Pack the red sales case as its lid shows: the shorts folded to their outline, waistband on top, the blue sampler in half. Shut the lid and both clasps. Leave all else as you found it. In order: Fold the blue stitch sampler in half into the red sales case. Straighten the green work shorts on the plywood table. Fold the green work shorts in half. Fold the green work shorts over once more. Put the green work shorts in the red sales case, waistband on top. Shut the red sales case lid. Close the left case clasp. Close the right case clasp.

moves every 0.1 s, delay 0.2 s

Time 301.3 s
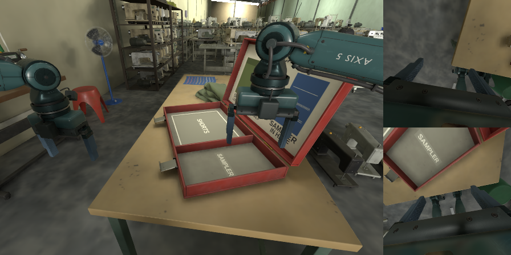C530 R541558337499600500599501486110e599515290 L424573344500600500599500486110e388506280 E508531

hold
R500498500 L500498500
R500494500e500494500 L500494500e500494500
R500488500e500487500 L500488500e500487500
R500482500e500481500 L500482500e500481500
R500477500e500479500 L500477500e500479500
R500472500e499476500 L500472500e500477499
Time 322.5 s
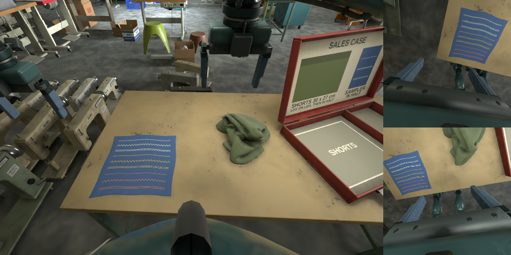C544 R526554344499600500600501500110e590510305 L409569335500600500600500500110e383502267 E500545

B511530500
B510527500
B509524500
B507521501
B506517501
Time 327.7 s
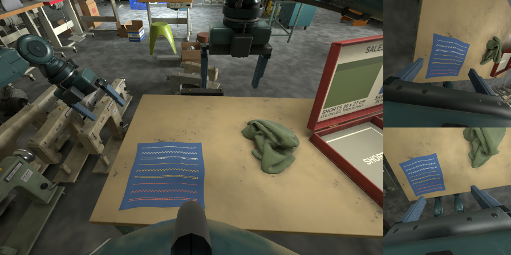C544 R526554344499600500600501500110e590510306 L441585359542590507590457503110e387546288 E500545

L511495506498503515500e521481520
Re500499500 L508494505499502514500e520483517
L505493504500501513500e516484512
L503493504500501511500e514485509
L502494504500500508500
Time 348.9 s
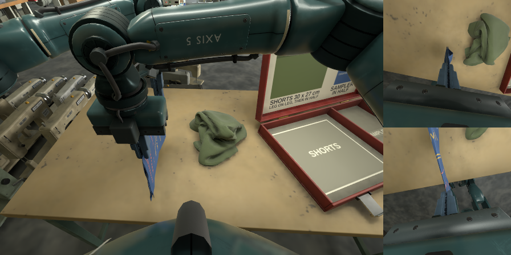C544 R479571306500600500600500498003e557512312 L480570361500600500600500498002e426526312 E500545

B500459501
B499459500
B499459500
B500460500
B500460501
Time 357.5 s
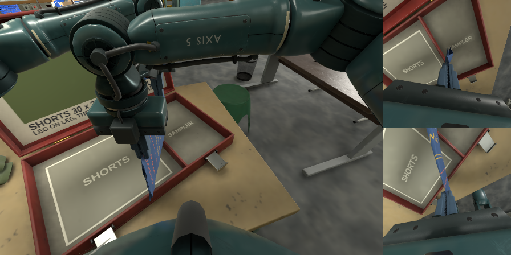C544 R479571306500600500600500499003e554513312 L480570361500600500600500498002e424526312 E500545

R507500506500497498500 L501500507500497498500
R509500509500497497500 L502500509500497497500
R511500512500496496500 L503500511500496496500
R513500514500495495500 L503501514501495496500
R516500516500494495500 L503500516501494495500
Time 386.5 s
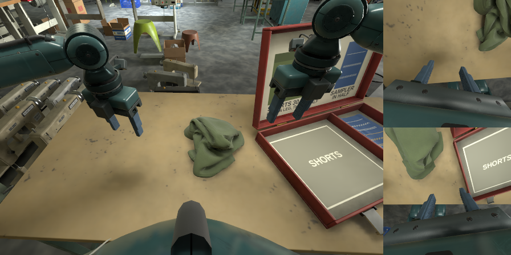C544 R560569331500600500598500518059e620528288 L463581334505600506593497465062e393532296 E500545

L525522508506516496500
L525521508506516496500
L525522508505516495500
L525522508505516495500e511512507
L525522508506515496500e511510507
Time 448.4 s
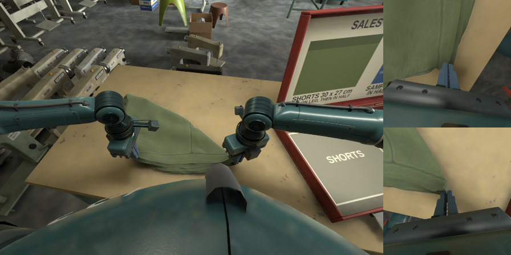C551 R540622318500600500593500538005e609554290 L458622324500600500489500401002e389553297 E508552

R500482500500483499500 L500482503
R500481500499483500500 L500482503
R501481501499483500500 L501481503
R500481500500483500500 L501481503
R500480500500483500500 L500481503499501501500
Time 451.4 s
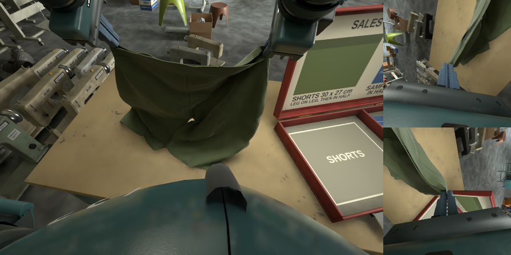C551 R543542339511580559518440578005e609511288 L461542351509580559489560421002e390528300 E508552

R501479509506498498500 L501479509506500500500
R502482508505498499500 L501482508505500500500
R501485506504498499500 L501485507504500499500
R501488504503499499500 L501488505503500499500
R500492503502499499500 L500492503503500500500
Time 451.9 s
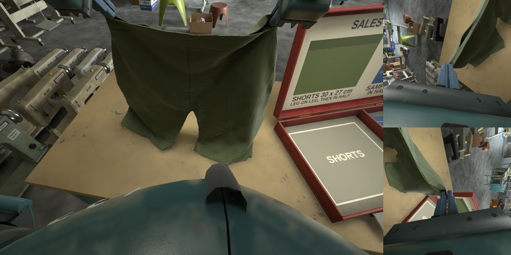C551 R544530344511573568512431572005e608507287 L462530356510573567489568428002e392525302 E508552

R500495502 L500495502
R500498501501500500500
R500499500
hold
hold
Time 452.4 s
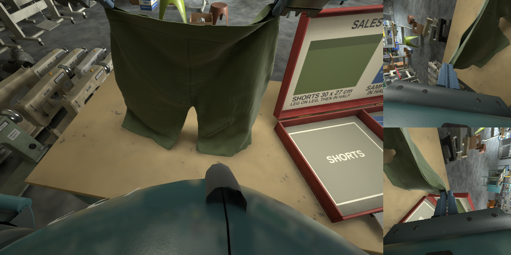C551 R544527345511571570511429570005e608506287 L462527358510571570489570430002e393524302 E508552

hold
hold
hold
hold
hold
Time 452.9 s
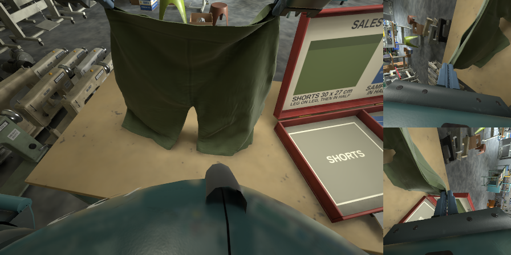C551 R544527345511571570511429570005e608506287 L462527358510571570489570430002e393524302 E508552

R500497500e500495499 L500497500e499495499
R500491500e500488499 L500490500e499489499
R500482499e500481499 L499482500e499482499
R500476499e500478499 L500477500e500478500
R500473500e499477499 L500474500e501477501
R500476500e499479500 L500476499e501479501
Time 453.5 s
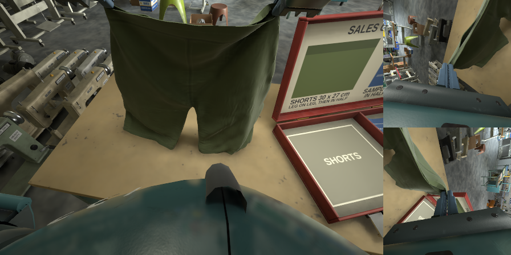C551 R544527345511571570511429570005e608507287 L462527358510571570489570430002e393524302 E508552

R500479500e500480500 L500479499e500480500
R500481500e500480500 L500481500e500480500
R500481500e501480500 L500481500e500481500
R500485499e502482500 L500485500e498482499
hold
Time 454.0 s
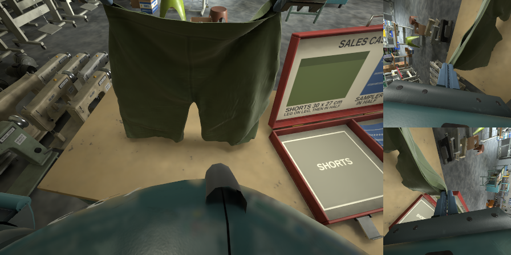C551 R544526345511571570511429570005e608506286 L462526358510571569489570430002e393524302 E508552

hold
hold
hold
hold
hold
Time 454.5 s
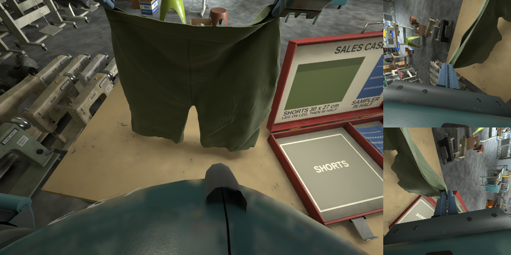C551 R544527345511571570511429570005e608506286 L462527358510571569489570430002e392523302 E508552

hold
hold
hold
hold
E500490
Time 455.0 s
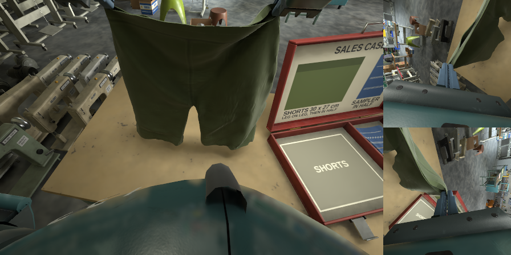C551 R544527345511571570511429570005e608506287 L462527358510571569489570430002e392523302 E508552

E500472
E500458
E500461
hold
hold
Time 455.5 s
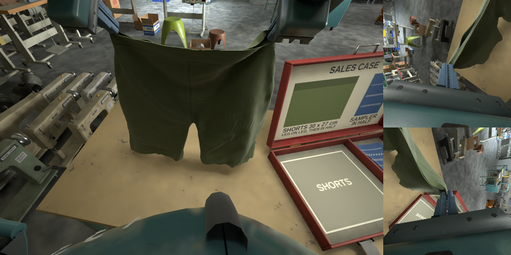C545 R544529343511571570511429570005e608508285 L462529356510571569489570430002e392525300 E508545

hold
hold
hold
hold
hold
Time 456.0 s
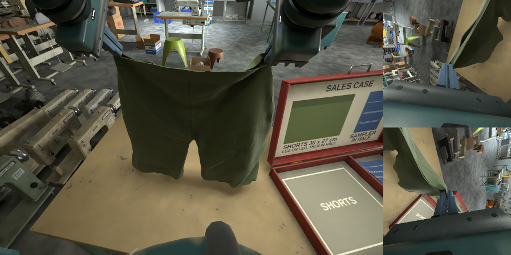C541 R544530343511571570511429570005e608509284 L462530355510571569489570430002e392526300 E508542

hold
hold
hold
hold
hold
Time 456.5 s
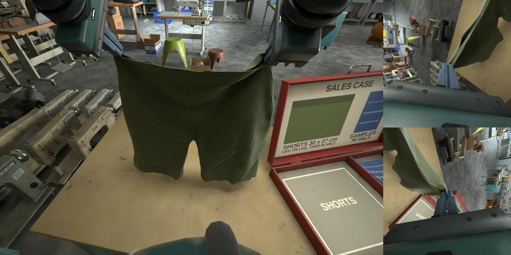C541 R544530343511571570511429570005e608509284 L462530355510571569489570430002e392526300 E508542

hold
hold
hold
hold
hold
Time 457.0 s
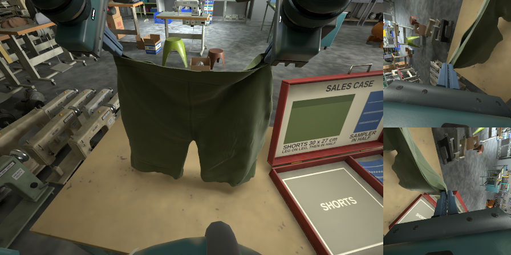C541 R544530343511571570511429570005e608509284 L462530355510571569489570430002e392526300 E508542

hold
hold
hold
hold
hold
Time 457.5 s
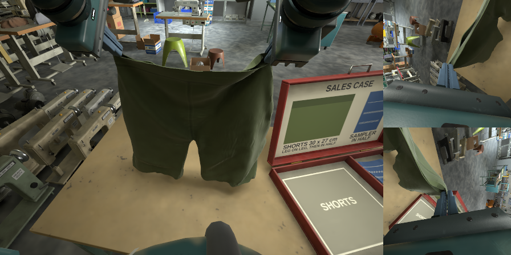C541 R544530343511571570511429570005e608509284 L462530355510571569489570430002e392526300 E508542

hold
hold
hold
hold
hold
hold
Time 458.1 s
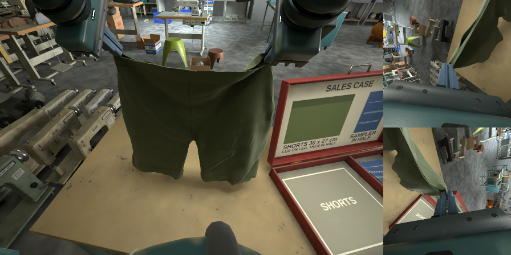C541 R544530343511571570511429570005e608509284 L462530355510571569489570430002e392526300 E508542

hold
hold
hold
hold
R500499502 L500499502
R501499504 L499499504501500500500
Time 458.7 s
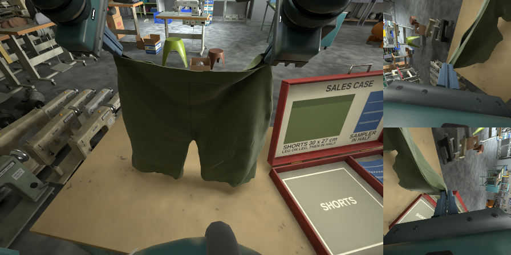C541 R544530343511571570511429570005e608509284 L462530355510571569489570430002e392526300 E508542

R501500508501500499500 L499500508
R501500512502500499500 L499500512502500500500
R500500517503500500500 L500500517503500500500
R501500521503500500500 L500500522503500500500
R501500524504500499500 L499500525503500500500
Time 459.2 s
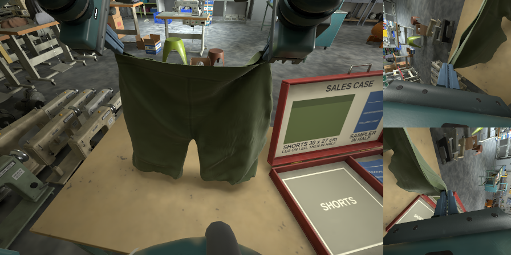C541 R544530347511570571510428569005e607509285 L462530359510570571489572431002e393527300 E508542

R501499526504500499500 L499499527504500499500
R501499527504500499500 L499499527504500499500
R501499527504500499500 L499499527504501500500
R501500526504500499500 L499500527504501500500
R501500526504500500500e493500505 L499500527504500499500
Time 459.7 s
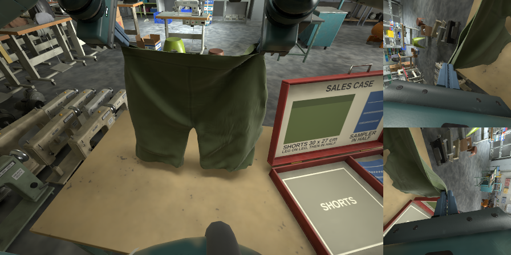C541 R544530360512565575510424565005e605511288 L462530373511566574490575435002e395528303 E508542

R501500526504500500500 L499499527504500499500
R501499526504500499500 L499499527505500500500
R501499527504500499500 L499500527504500500500
R501499527504500499500 L499500527504500499500
R502499526504500499500 L498499527504500499500e509499507
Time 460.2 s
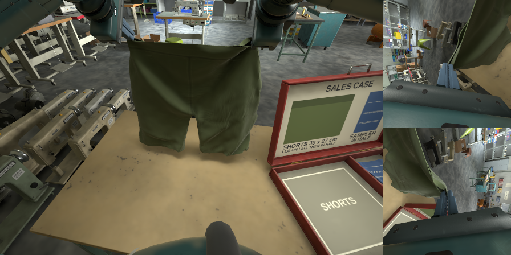C541 R545530375513561578509421560005e600513292 L461530388512561578490579440002e399530306 E508542

R501500526504500500500 L499499527504500500500e509498506
R501500526504500500500 L499498527504500500500
R501500526504500499500 L499499527504500499500
R502498526504500499500 L498499527504500499500
R501499526504501499500e486500507 L499500527504500500500
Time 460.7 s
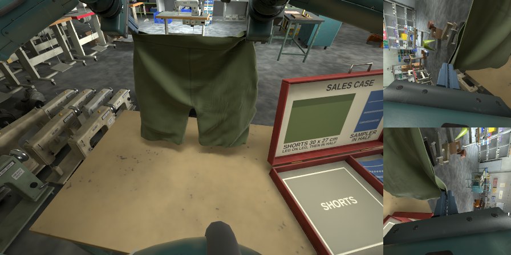C541 R545530388513556582509417556005e594515296 L461529402513556581491583444002e404530310 E508542

R501499526504501499500 L499499527505500500500
R501500526504500499500 L499500526504500500500
R502501525504500499500 L498500525504500500500
R502499522504500500500 L499499523504500500500
R501499518503500500500 L499499519
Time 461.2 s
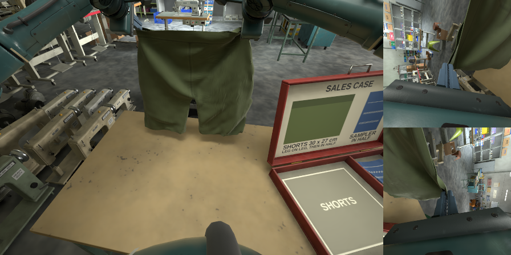C541 R545530404514551585508414550005e586517300 L461530418514551585492586450002e411531314 E508542

R501499513 L499499514502500499500
R501499509502501499500 L499498509
R501499505 L499499505502499500500
R501499502501500500500
hold
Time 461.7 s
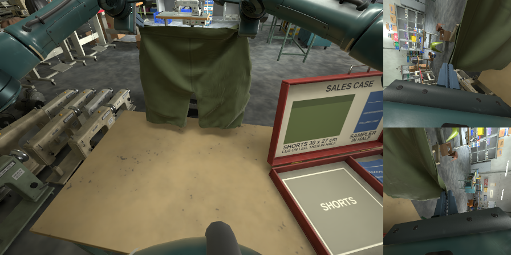C541 R546530412515547587507412547005e580519303 L461530426515547587492588453002e417531317 E508542

L500499500500500500500
hold
L499499500
hold
hold
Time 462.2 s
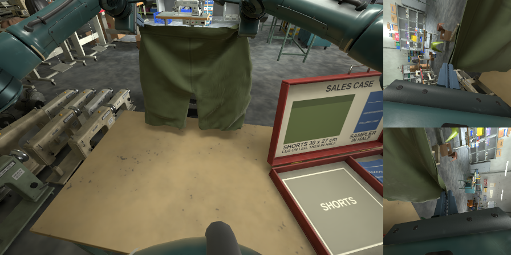C541 R546530412514547587508412546005e579519303 L461530426515547587492588454002e418531317 E508542

hold
hold
hold
hold
hold
